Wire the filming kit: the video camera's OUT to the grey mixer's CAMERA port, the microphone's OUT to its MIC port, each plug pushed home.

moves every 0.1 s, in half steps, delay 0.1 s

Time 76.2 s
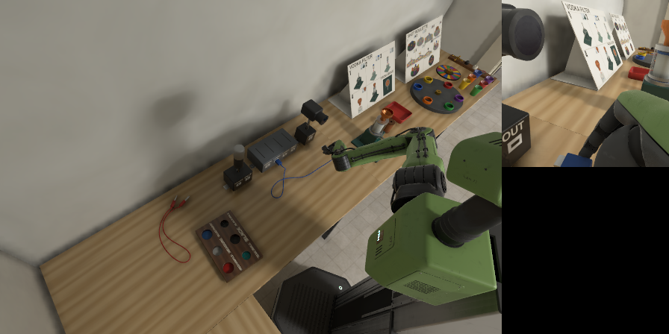C555 R609762467472585545570485570007t515532625i516563627m506545562r490543556e666688417

R499514522t502518494i502482494
Rt503520493i503480493
Rt502514496i502485496
R500498500500502500500t502511497i502488497
Rt501511497
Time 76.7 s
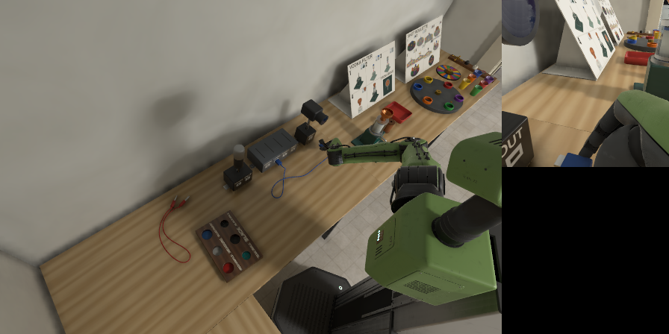C555 R608767475471583547576490564006t515532625i516563627m506545562r490543556e663696414

R496500505500500500500t501515496i502484495m500500501
R491502509t501517495i502482494
R486504516i503482494
R481504522498498499500t502517494
R477504522
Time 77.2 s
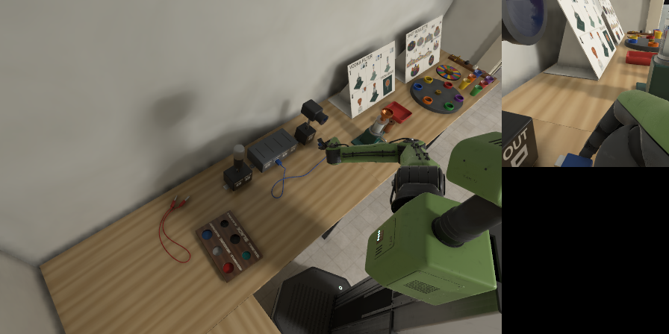C555 R607768477471583547576491564006t515532625i515563626m506544563r490543556e662698414

R478502521498498499500
R482502516
R484500515
R490500513
R491500511500498500500
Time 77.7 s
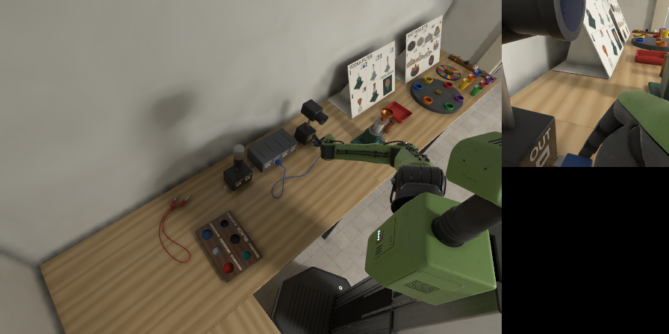C555 R601769482471584545575491565006t515532625i516563626m506545563r490543556e657702413

R492500507
hold
hold
hold
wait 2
R502500501
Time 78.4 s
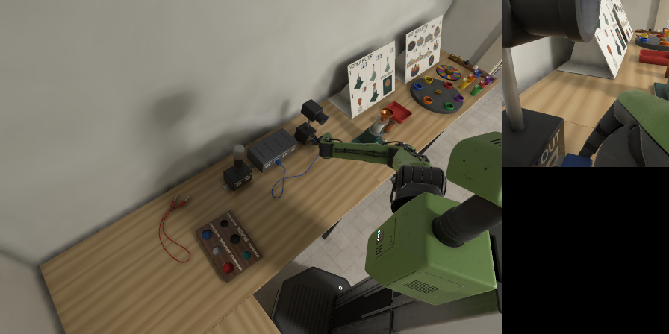C555 R600769484470584545575492566006t515532625i516563626m506545563r490543556e655703413

hold
R503500499
hold
hold
R496500500500502500500
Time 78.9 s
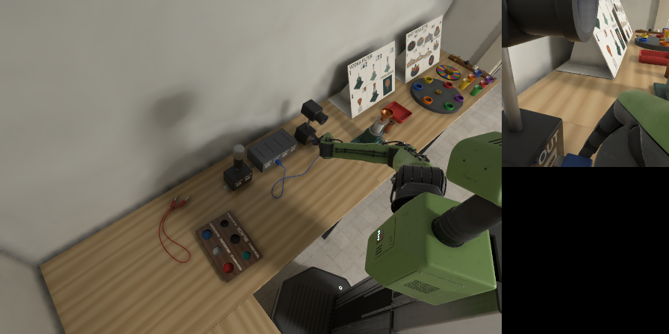C555 R600769484470584545575491566006t515532625i516563626m506545563r490543556e655703413

R493502501499504502500
hold
R497500501500502500500
R497498503
R496498505
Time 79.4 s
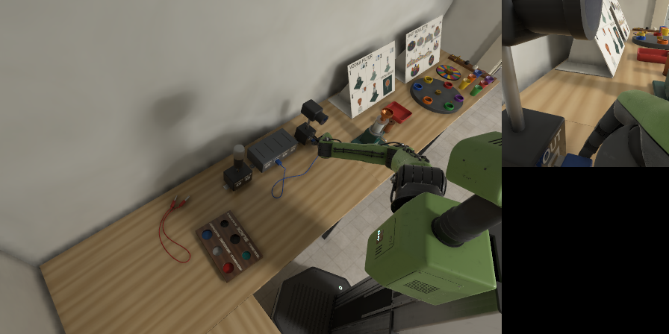C555 R599769484471584545576492564006t515532625i516563626m506545563r490543556e654704413

R495500506
R495500506
hold
R495498502t504520493i503480493
R495500502t505523492i504477491
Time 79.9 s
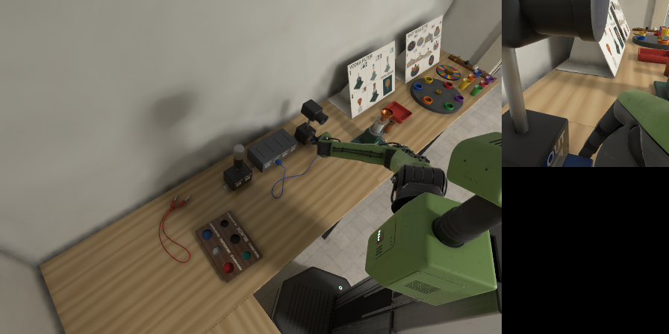C555 R599769485471585545576492564006t514532624i516563626m506545563r490543556e653705413

Rt505526490i504474489
Rt506530487i505470486
R489498504t505532486i501466484
R484498506500498500500t505531486
R487500505t508531486i504467484
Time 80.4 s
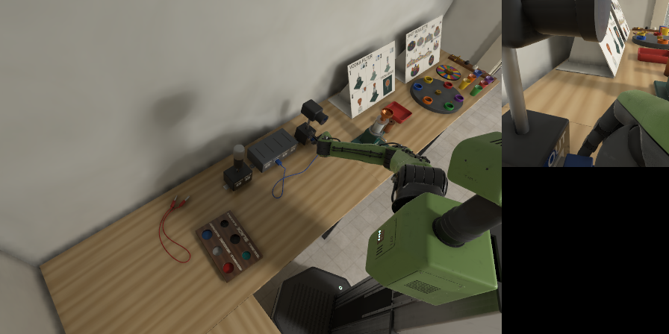C555 R598769486472585545577492564005t512534624i516563626m506545563r490543556e652705413

R486500507499498502500
R483500508
R482500510
R482498511
R479498512499498502500t511529487
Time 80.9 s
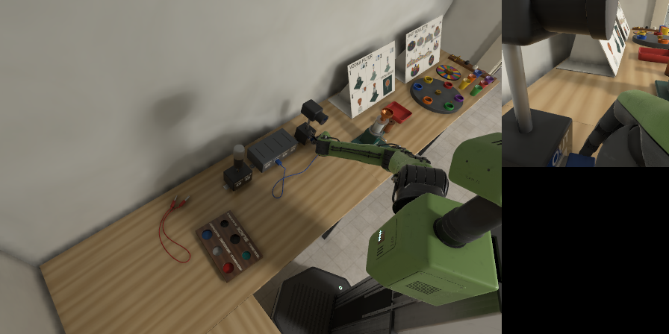C555 R598770486472585544577493564004t511535623i516564626m506545563r490543556e651706413

hold
Rt508528488i506464484
hold
hold
R480496504
